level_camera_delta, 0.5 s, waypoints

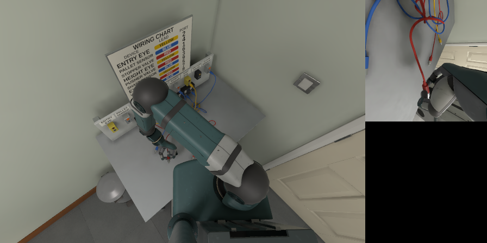R -77 866 221, -4 73 -68, 95 25 20, 3, tips 18 33 106, 19 58 108, 6 45 63. Camera 941, 0 88 47, 100 0 0

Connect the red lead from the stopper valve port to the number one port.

R492454558489453553497t501509495i502491495m500501499
